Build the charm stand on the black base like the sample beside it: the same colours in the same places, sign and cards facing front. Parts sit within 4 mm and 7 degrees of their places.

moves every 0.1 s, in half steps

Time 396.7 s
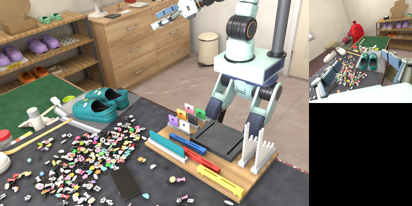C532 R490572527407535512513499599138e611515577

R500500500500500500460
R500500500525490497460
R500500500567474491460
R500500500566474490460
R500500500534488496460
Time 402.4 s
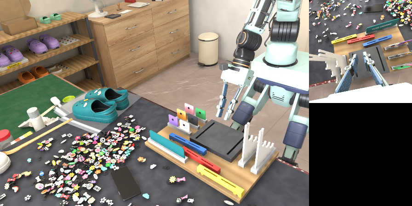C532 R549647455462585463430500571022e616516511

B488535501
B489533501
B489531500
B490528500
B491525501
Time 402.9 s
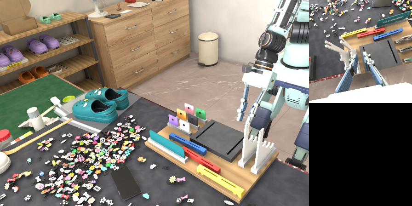C532 R566647446462585463430500571022e633516502

B493521501
B494518500
B495514500
B497510500
B498506500
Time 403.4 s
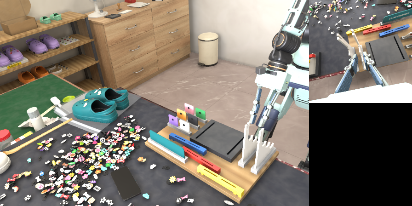C532 R575647441462585463429500571022e642516497

hold
hold
hold
hold
hold
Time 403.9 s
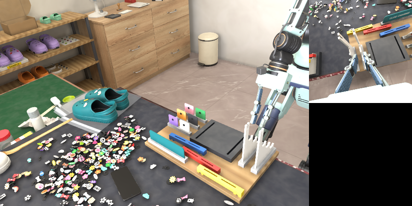C532 R575647441462585463429500571022e642516497

R503520502
R502540504499500502500
R498558499498500503500
R491564495498500503500
R483562489
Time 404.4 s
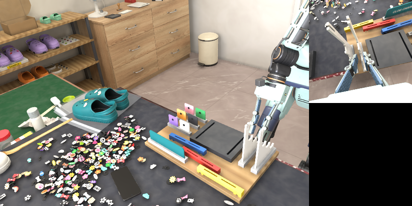C532 R574660441462584462429500571022e643523479

R478552483499500502500
R481542483
R485534483
R487528487
R487524487
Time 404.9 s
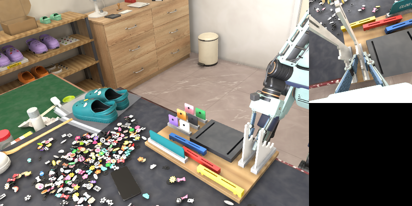C532 R570671436461584461429500571022e638534465

R492514494
R498504499
hold
hold
R500500500500500500479
hold
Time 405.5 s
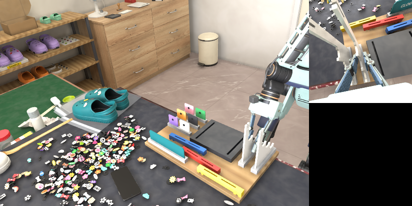C532 R569672436461583461429500571022e637536463

hold
hold
hold
hold
hold
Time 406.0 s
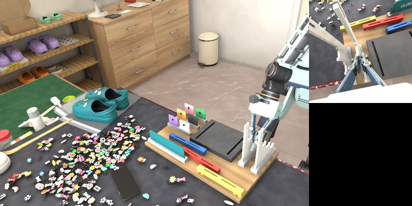C532 R569672436461583461429500571005e637536463

hold
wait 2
R500496500
R500478500
R496458505
R480446523
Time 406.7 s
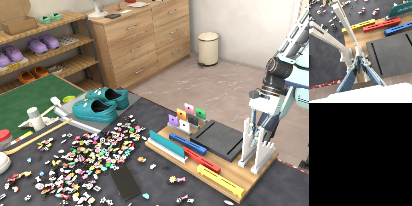C532 R568666437461584461429500571005e638532468

R460444542
R442456559
R432470569
R428482573
R427486575
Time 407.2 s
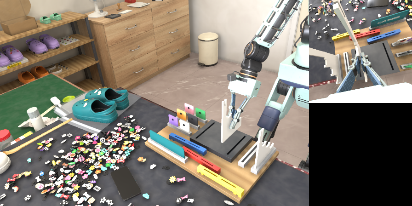C532 R551656454461583461429500571005e628525484

R425492574
R427502572
R432516569
R440530562
R461538538
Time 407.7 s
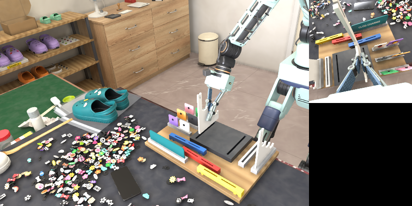C532 R533660472461584461429500571005e613531487

R482538517
R495524504
hold
hold
hold
hold
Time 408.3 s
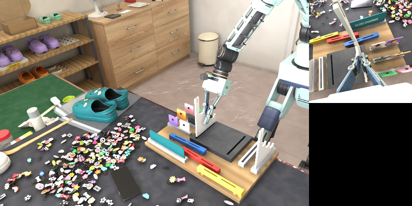C532 R531665473461583461429499571005e608535486

R501504498
R498508499
R498512499502500501500
R500512500
R500510500
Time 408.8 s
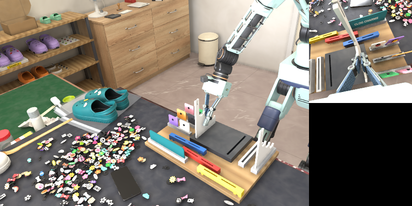C532 R531667473460583462429498571005e607536484

R501512498
R501512498
R501512498
R500510500
R500510500
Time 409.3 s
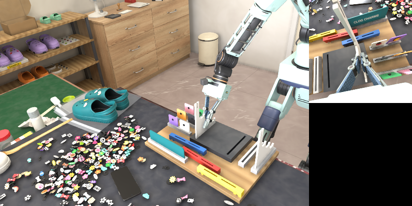C532 R531670473460583462429498571005e605539483

hold
R501502498
hold
hold
R501502498500500500516
hold
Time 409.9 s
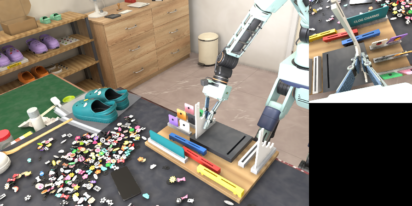C532 R531671472460583462429498571013e605539483

hold
hold
hold
R499500502
R504492505
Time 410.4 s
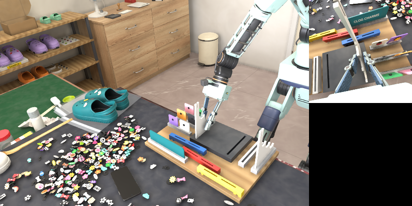C532 R531671473460583462429498571022e604539483

R510478510
R518464516
R523456520
R533450513
R549446502498500499500
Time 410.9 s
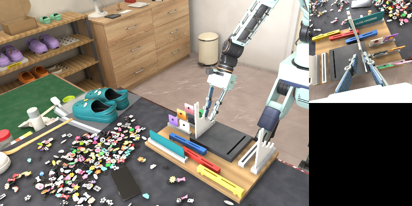C532 R537661477460583462429498571022e612530489

R563458480
R574474453
R578490431
R576498425
R574502423
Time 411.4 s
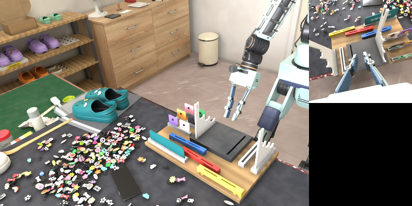C532 R559654461460583462430499571022e629521492

R574502423
R573504425500500497500
R574504421501500496500
R569510420
R565516419
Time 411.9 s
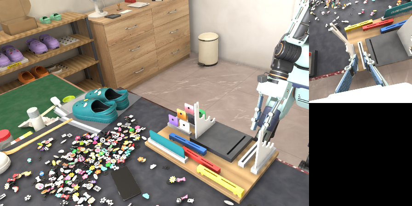C532 R579656440462584462430500571022e643520485

R545530429
R513546447
R488552463
R481548475
R482538484
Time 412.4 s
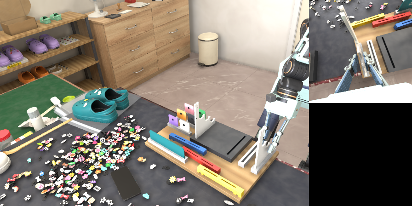C532 R580668428462584462430500571022e646530468

R483532487
R487522490
R495512496
hold
hold
hold
